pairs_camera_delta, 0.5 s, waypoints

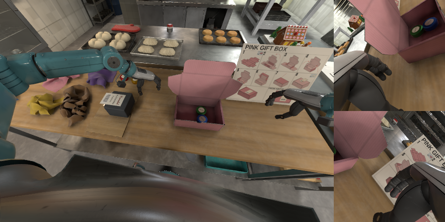R 430 -6 446, -1 48 88, -15 -87 47, 44, tips 15 17 124, 21 76 125, 4 76 125. L -88 -107 571, 3 54 84, -92 35 -19, 78, tips 15 0 124, 22 -93 125, 4 -93 126. Base. Camera 541, 0 -55 -83

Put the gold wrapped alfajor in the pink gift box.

R: position x=+0 y=+0 z=+0 grip=+1 thumb thumb_x=+0 thumb_y=+0 thumb_z=+0 index index_x=+0 index_y=+0 index_z=+0 middle middle_x=+0 middle_y=+0 middle_z=+0 | L: position x=-105 y=-134 z=+94 rotation rx=+0.1 ry=-16.5 rz=-24.9 grip=-1 thumb thumb_x=+0 thumb_y=-1 thumb_z=+0 index index_x=+0 index_y=+1 index_z=+0 | base forward=+0 left=+0 turn_left=+0.0
